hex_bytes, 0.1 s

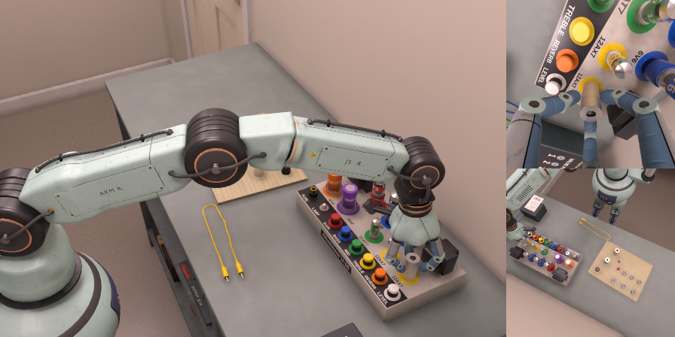R 283 848 675, 10 99 -5, 89 -7 44, 32, tips 0 -24 146, 21 12 146, -21 12 146. Base. Camera 951, -3 66 75, 100 4 0

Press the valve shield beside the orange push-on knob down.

7FF8017E5800800800C13800800800800800800800800800800800800
